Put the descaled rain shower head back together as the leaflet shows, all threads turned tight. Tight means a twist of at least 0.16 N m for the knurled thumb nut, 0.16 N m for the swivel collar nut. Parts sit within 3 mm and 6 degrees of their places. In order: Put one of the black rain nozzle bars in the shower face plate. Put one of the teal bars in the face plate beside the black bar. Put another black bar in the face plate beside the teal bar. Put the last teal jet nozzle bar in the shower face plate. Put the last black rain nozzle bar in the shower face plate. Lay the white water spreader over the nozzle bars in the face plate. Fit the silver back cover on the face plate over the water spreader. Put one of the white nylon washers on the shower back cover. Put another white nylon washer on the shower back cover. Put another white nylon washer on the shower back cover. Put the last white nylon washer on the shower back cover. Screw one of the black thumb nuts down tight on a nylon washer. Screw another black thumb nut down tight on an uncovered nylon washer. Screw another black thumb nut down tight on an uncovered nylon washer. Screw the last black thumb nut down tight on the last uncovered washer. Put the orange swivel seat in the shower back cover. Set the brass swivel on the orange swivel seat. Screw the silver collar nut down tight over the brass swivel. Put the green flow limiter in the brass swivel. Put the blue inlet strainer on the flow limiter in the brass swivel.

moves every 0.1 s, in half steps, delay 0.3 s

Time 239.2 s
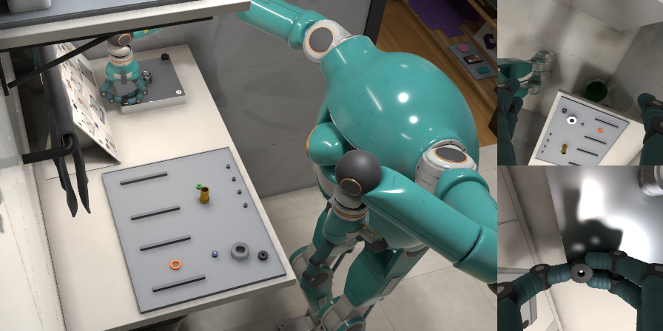C548 R438833607500600500600500500012t500484629i512513630m488513630e504766641 L557761432500600500423500436126t500575645i512426647m488426647e622731407

R501500502501622502500
R501502502501622502500
R501502502500620500500
R503500501500620500500
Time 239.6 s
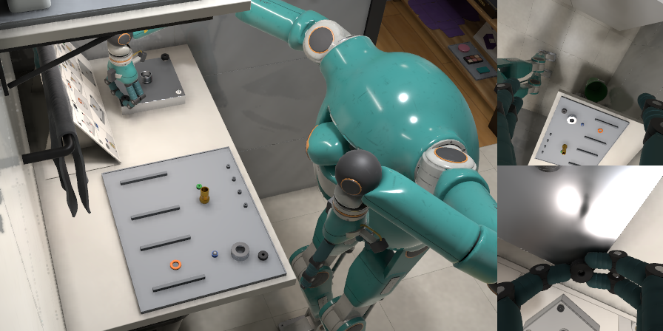C548 R438833607500600500571500430012t500484629i512513630m488513630e504766641 L557761432500600500423500436126t500575645i512426647m488426647e622731407

R503500501500620500500
R503502501500620500500
R503502501500612500500e501492502
R503500501500570500500
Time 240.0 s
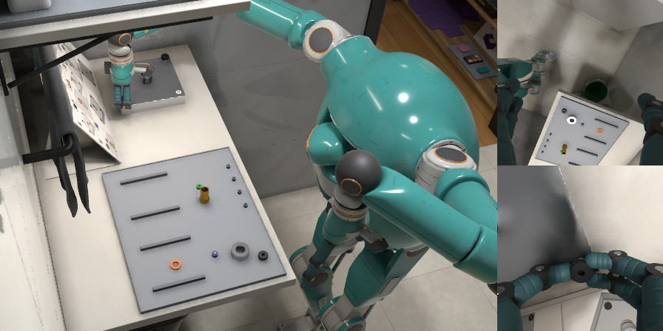C548 R438833607500600500490500400012t500484629i512513630m488513630e504767641 L557761432500600500423500436126t500575645i512426647m488426647e622731407

R503500501500526500500
hold
hold
Rt500505498i500495497m500496498
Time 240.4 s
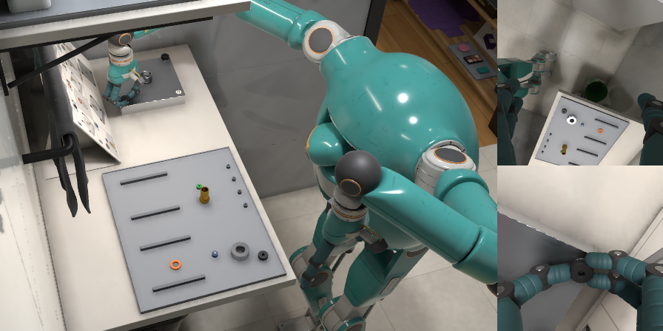C548 R438833607500600500432500426012t500484629i512513630m488513630e504766642 L557761432500600500423500436126t500575645i512426647m488426647e621731407

R501500502500496500500t500502499i500498499m500498499
R501500502500494500500t500499500i500501500m500501500
R500502500500492500500t500498500i500502500m500502500
R500502500500490500500t500497500i500503500m500503500
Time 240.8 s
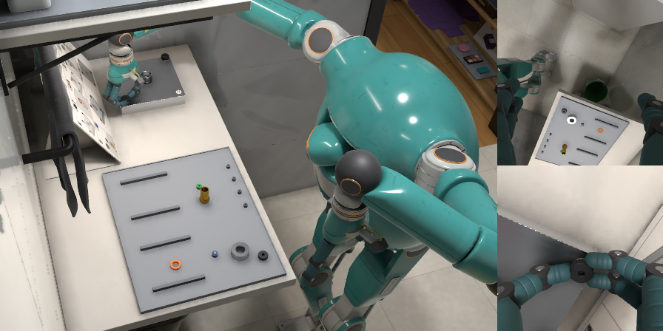C548 R438833607500600500432500427012t500484629i512513630m488513630e504765642 L557761432500600500423500436126t500575645i512426647m488426647e621731407

R500500500500480500500t500495500i500504500m500504500
R500500500500442500500t500497500i500505500m500505500
R500500500500404500500m500504500
R498500501500384500500i500502500
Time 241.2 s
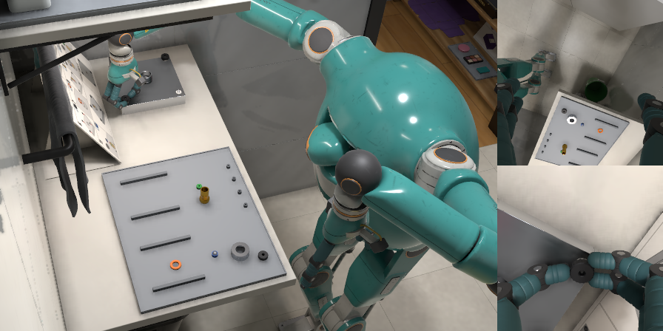C548 R438833607500600500437500422017t500481629i512516631m488516630e504766642 L557761432500600500423500436126t500575645i512426647m488426647e621731407

R498500501500382500500m500501500
R497500499500380500500
R497500499499380498500
R497500499499380498500
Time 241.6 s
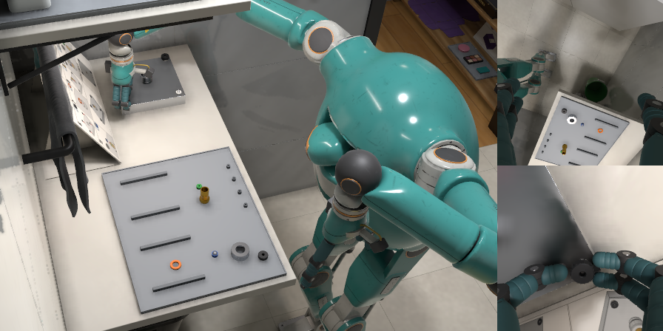C548 R438833608500600500512500401024t500479629i512520631m488520630e504766642 L557761432500600500423500436126t500575645i512426647m488426647e621731407

R499500498500380500500
R499500498500382500500
R499500498500380500500
R499500498500380500500
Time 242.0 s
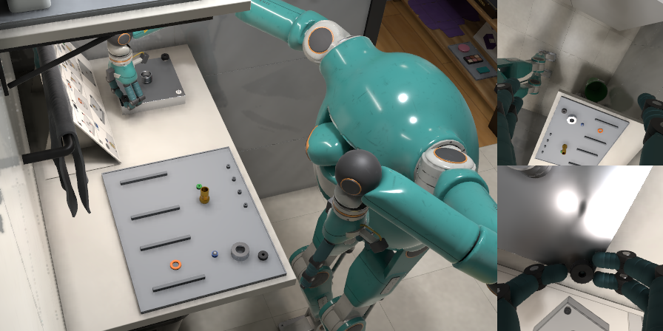C548 R438833607500600500584500446024t500479629i512520631m488520630e504766641 L557761432500600500423500436126t500575645i512426647m488426647e621731407

R501500497500382500500
R501500497499382498500
R501500497499382498500
R502500499500382500500
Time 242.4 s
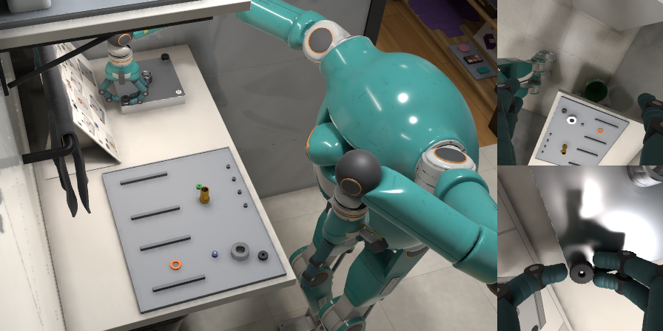C548 R437833607500600500598500521024t500479629i512520631m488520630e504766641 L557761432500600500423500436126t500575645i512426647m488426647e621731407

R502500499500380500500
R502500499500380500500
R502500499499382498500
R501500502499380498500
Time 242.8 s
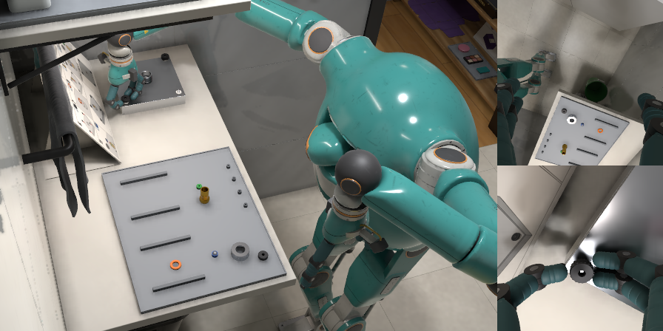C548 R438833607500600500547500588024t500479629i512520631m488520630e504767641 L557761432500600500423500436126t500575645i512426647m488426647e621731407

R501500502500382500500
R503500501500380500500
R503500501500382500500
R501500502499382498500
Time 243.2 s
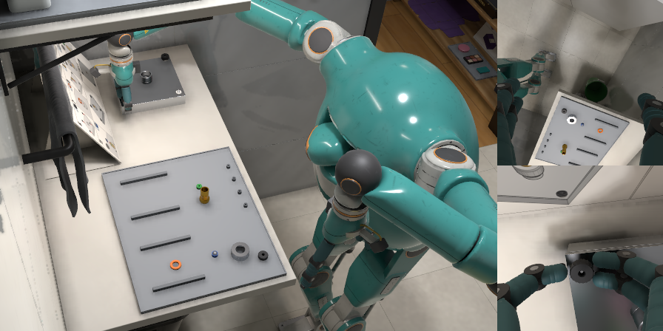C548 R438833607500600500461500592024t500479629i512520631m488520630e504767641 L557761432500600500423500436126t500575645i512426647m488426647e621731407

R501500502499382498500
R500500500500380500500
R501500502500388500500
R499500503500430500500
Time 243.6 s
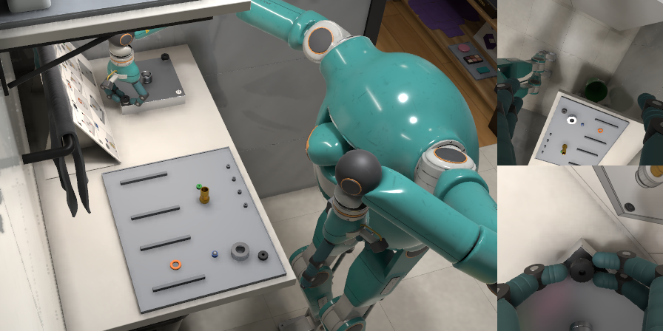C548 R438833607500600500402500519024t500479629i512520631m488520630e504767642 L557761432500600500423500436126t500575645i512426647m488426647e621731407

hold
R500500500500496500500
hold
hold
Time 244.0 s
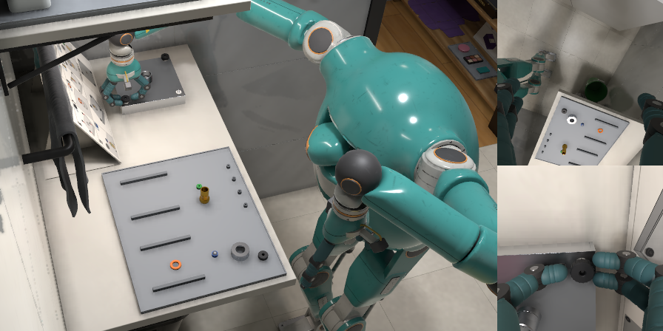C548 R438833607500600500406500466024t500479629i512520631m488520630e504767642 L557761432500600500423500436126t500575645i512426647m488426647e621731407

R500500500500502500500t500504500i500496500m500496500
R498500501500504500500t500505500i500495500m500495500
R498500501500506500500i500495500m500495500
R499500498500514500500t500503501i500495500m500495500
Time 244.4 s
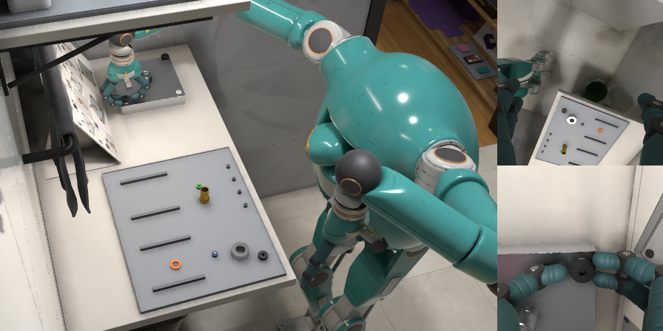C548 R438833607500600500406500466024t500479629i512520631m488520630e504767642 L557761432500600500423500436126t500575645i512426647m488426647e621731407

R499500498500552500500t500498500i500499500m500495500
R501500497500594500500t500499500m500499500
R501500497500614500500t500502498i500498499m500499499e500494500
R500502500500620500500t500506497i500495497m500496497
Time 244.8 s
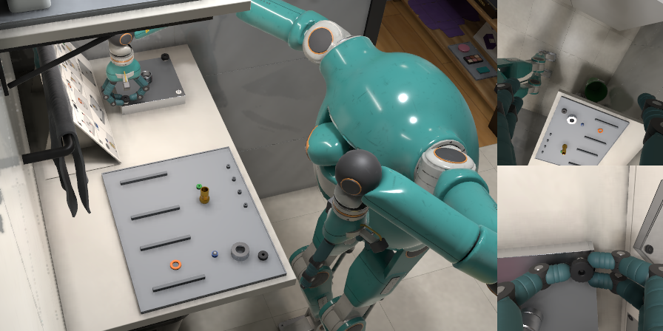C548 R438833607500600500403500476015t500483630i512515631m488515631e504767642 L557761432500600500423500436126t500575645i512426647m488426647e621731407

R500502500500620500500t500508496i500493497m500493496
R500500500501620502500i500494497
R500500500501622502500i500494497m500493497
R498500501500622500500t500507497
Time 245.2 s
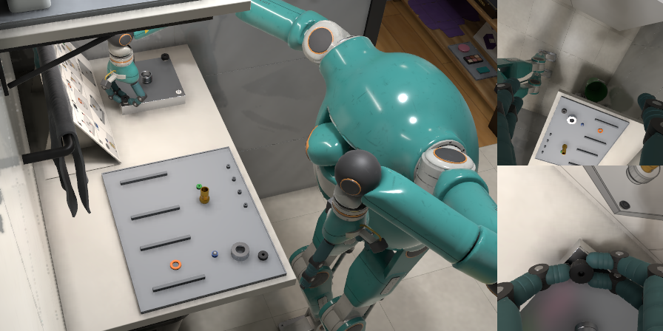C548 R438833607500600500417500556013t500483629i512514630m488514630e504766642 L557761432500600500423500436126t500575645i512426647m488426647e621731407

R498500501500620500500
R498498501501620502500i500494498
R498500501501620502500
R498500501500620500500
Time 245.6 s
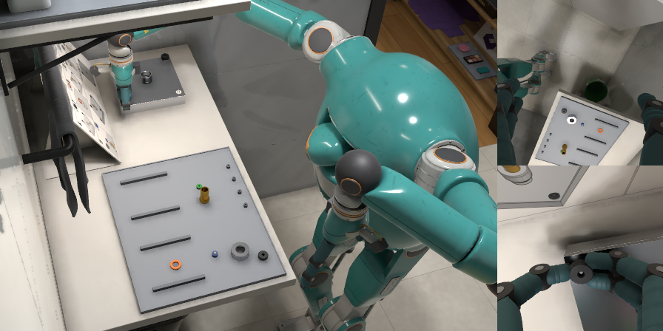C548 R438833607500600500491500600012t500484629i512513630m488513630e504766641 L557761432500600500423500436126t500575645i512426647m488426647e621731407

R498500501500620500500
R498500501500620500500
R499500503501622502500
R499500503501620502500
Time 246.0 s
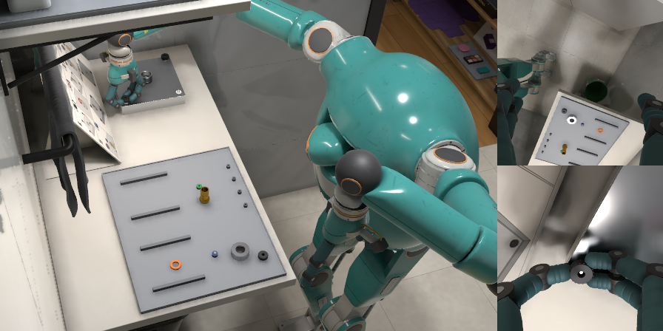C548 R438833607500600500572500570012t500484629i512513630m488513630e504767641 L557761432500600500423500436126t500575645i512426647m488426647e621731407

R499500503500620500500
R499500503500620500500
R501500502500622500500e500492500
R501500502500620500500
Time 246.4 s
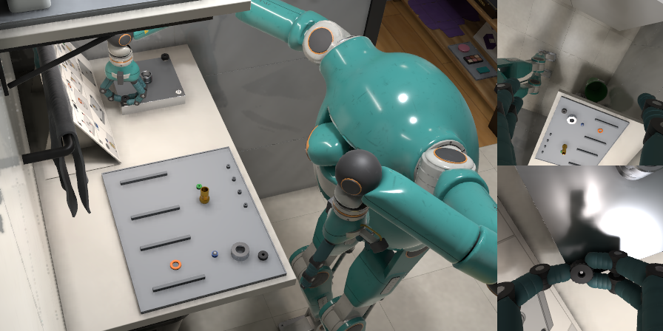C548 R437833607499600500599501489012t500484629i512513630m488513630e504767641 L557761432500600500423500436126t500575645i512426647m488426647e621731407

R501500502500620500500
R501500502501622502500
R503500501501622502500
R503500501500620500500
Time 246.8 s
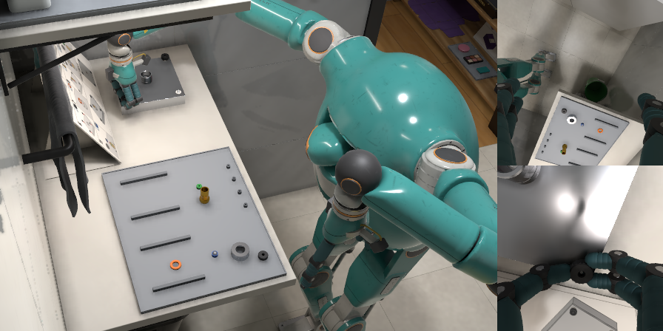C548 R438833607500600500554500416012t500484629i512513630m488513630e504766641 L557761432500600500423500436126t500575645i512426647m488426647e621731407

R503500501500620500500
R502500499500612500500
R501500502500570500500
R501500502500528500500
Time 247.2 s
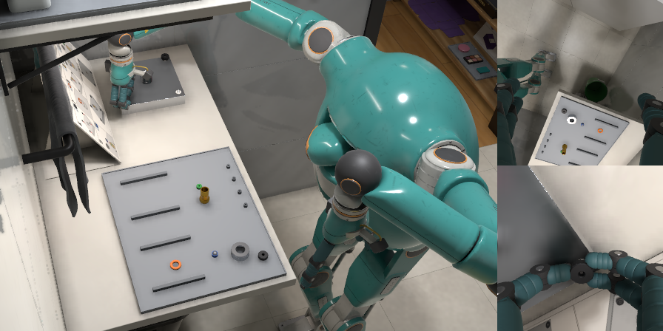C548 R438833607500600500468500405012t500484629i512513630m488513630e504766642 L557761432500600500423500436126t500575645i512426647m488426647e621731407

Ri500494497m500494498
Rt500507496
Rt500505497i500495497m500495498
R501500502500498500500t500502499i500498499m500498499
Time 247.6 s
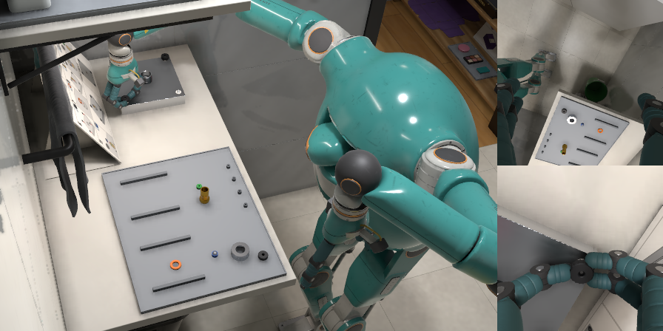C548 R438833607500600500431500427012t500484629i512513630m488513630e504766641 L557761432500600500423500436126t500575645i512426647m488426647e621731407

R501500502500496500500t500499500i500501500m500501500
R501500502500494500500t500498500i500502500m500502500
R501500502500494500500t500497500i500503500m500503500
R500500500500496500500t500495500i500504500m500504500
R500500500500494500500t500497500
R500500500500490500500
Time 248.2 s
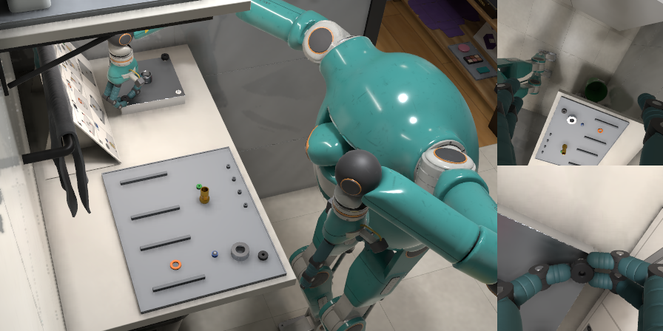C548 R438833607500600500433500426015t500483629i512515631m488515631e504766642 L557761432500600500423500436126t500575645i512426647m488426647e621731407

R500500500500480500500i500502500
R500500500500444500500
R498500501500404500500m500501500
R497500499499386498500
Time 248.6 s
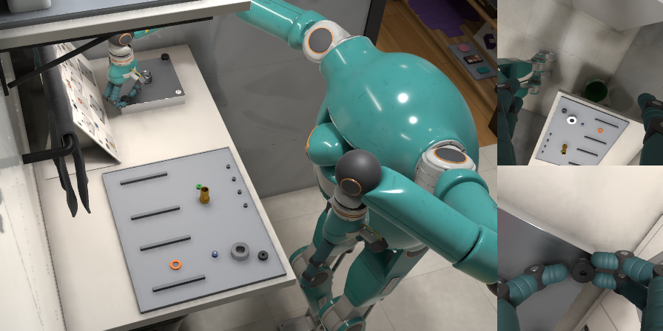C548 R438833608500600500437500423023t500479629i512519631m488519631e504766642 L557761432500600500423500436126t500575645i512426647m488426647e621731407

R497500499499382498500
R499500498500382500500
R500500500500382500500
R497500499499382498500
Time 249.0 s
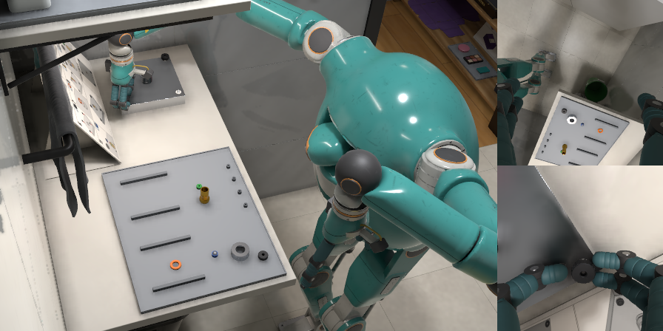C548 R438833608500600500492500400024t500479629i512520631m488520631e504766642 L557761432500600500423500436126t500575645i512426647m488426647e621731407

R497500499499382498500
R499500498500380500500
R499500498500380500500
R499500498500382500500
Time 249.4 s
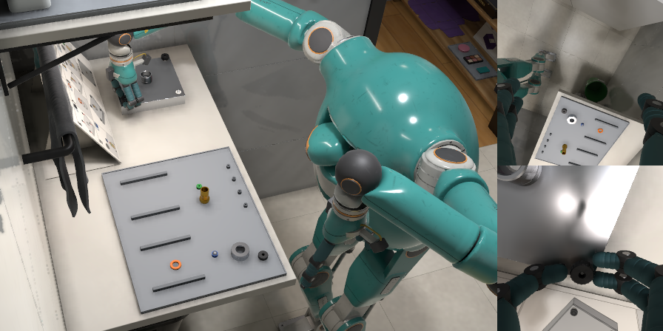C548 R438833608500600500571500429024t500479629i512520631m488520631e504767641 L557761432500600500423500436126t500575645i512426647m488426647e621731407

R501500497499382498500
R502500499499380498500
R501500497500380500500
R502500499500382500500
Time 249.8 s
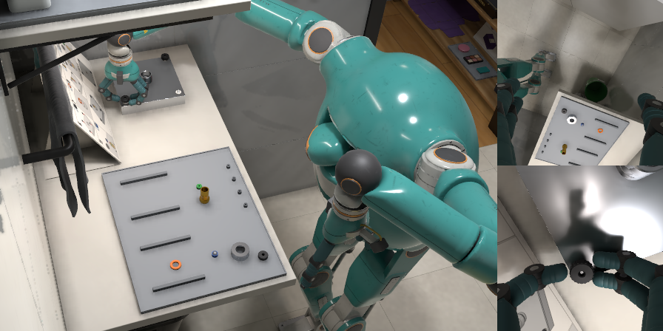C548 R437833607500600500600500510024t500479629i512520631m488520631e504767641 L557761432500600500423500436126t500575645i512426647m488426647e621731407

R502500499500382500500
R502500499499382498500
R502500499499382498500
R502500499500380500500
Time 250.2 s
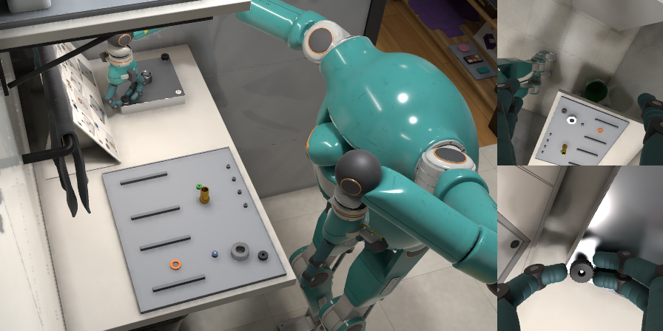C548 R438833607500600500556500583024t500479629i512520631m488520631e504767641 L557761432500600500423500436126t500575645i512426647m488426647e621731407

R503500501500380500500
R501498502500380500500
R501498502499382498500
R501500502499382498500
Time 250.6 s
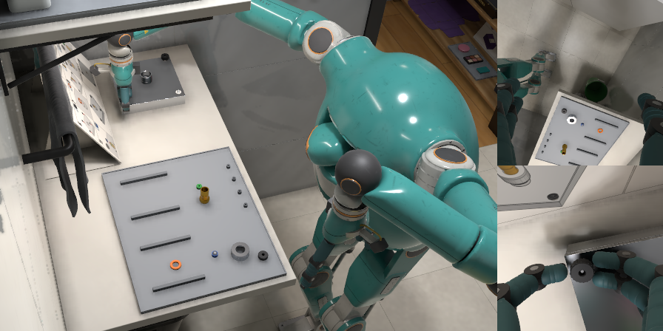C548 R438833607500600500462500592024t500479629i512520631m488520631e504767642 L557761432500600500423500436126t500575645i512426647m488426647e621731407

R501500502500382500500
R501500502500382500500
R501500502500388500500
R500500500499430498500
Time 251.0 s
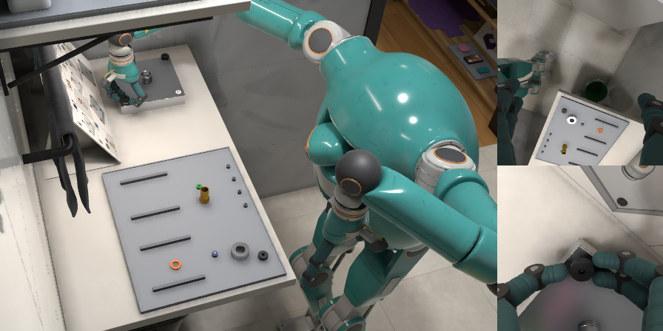C548 R438833607500600500405500530024t500479629i512520631m488520631e504767642 L557761432500600500423500436126t500575645i512426647m488426647e621731407

hold
R499500498500496500500
R500500500
Rt500504501i500495500m500495500
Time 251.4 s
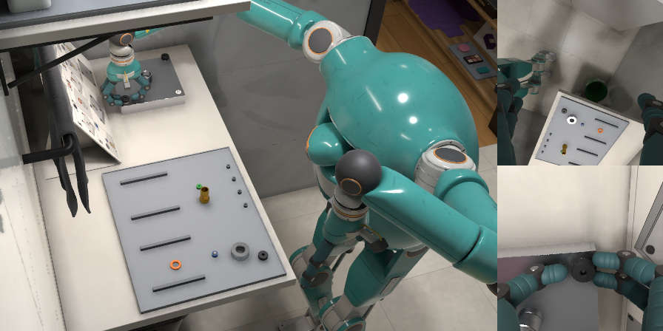C548 R438833607500600500405500468024t500479629i512520631m488520631e504767642 L557761432500600500423500436126t500575645i512426647m488426647e621731407

R498500501500502500500t500505501
R498500501500504500500i500495500m500494500
R498500501500506500500t500504500i500495500m500494500
R500500500500514500500t500499499i500499499m500499499e500492500
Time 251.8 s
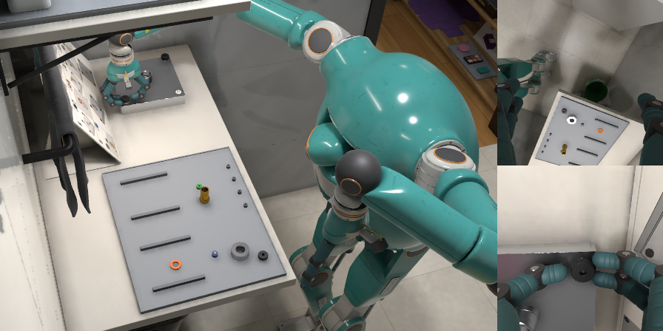C548 R438833607500600500406500466022t500480629i512519631m488519631e504767642 L557761432500600500423500436126t500575645i512426647m488426647e621731407

R500500500500552500500t500504496i500496497m500496497
R499500498500594500500t500510493i500492495m500492495
R499500498501616502500t500514492i500489494m500489494
R499498498501618502500t500511494i500491496m500491495
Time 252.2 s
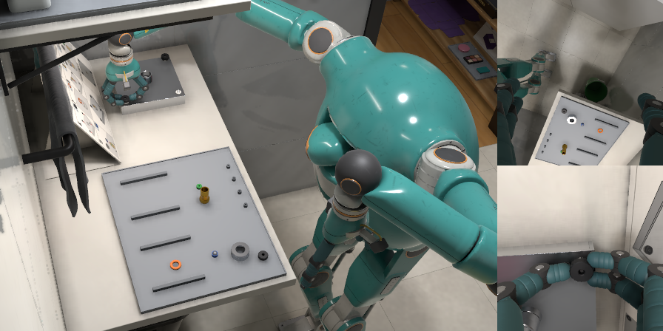C548 R438833607500600500404500472014t500483630i512515631m488514632e504766642 L557761432500600500423500436126t500575645i512426647m488426647e621731407

R499498498501620502500t500511493i500490495m500490495
R497498499500620500500t500511493
R497498499500620500500t500513493i500488495m500488495
R497498499501620502500
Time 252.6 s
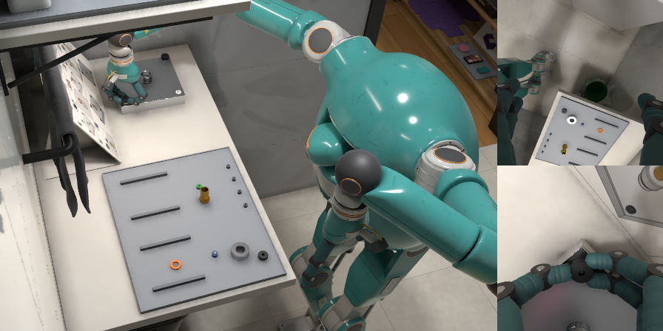C548 R438833607500600500411500547011t500485628i512513630m488513630e504766642 L557761432500600500423500436126t500575645i512426647m488426647e621731407

R498498501501620502500
R498500501500622500500
R498500501500620500500
R498500501500622500500
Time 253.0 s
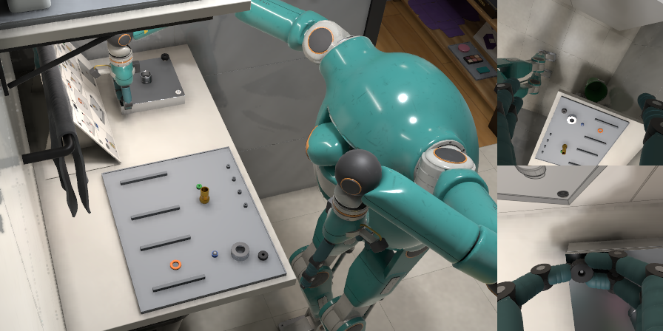C548 R438833607500600500491500600010t500485629i512513630m488512631e504767641 L557761432500600500423500436126t500575645i512426647m488426647e621731407

R498500501501622502500
R499500503501622502500
R499500503500620500500
R499500503500620500500
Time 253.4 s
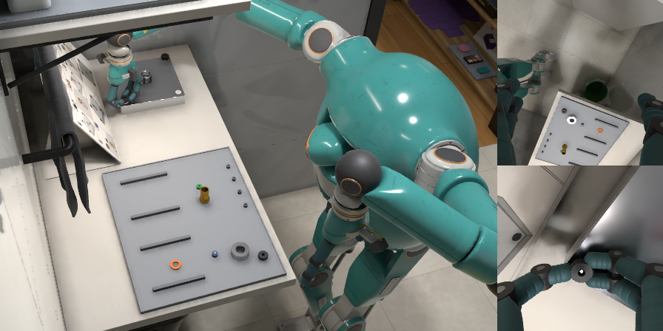C548 R437833607500600500563500577010t500485629i512513630m488512631e503767641 L557761432500600500423500436126t500575645i512426647m488426647e621731407

R501500502500620500500
R501500502501620502500
R501500504501622502500e501492502
R501500504500620500500
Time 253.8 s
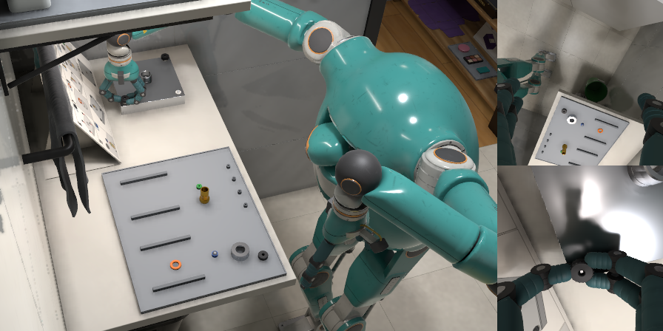C548 R437833607500600500600500499010t500485629i512513631m488512631e503767641 L557761432500600500423500436126t500575645i512426647m488426647e621731407

R501500502500622500500
R503500501500620500500
R503500501501620502500
R503500501501622502500i500489493m500488493
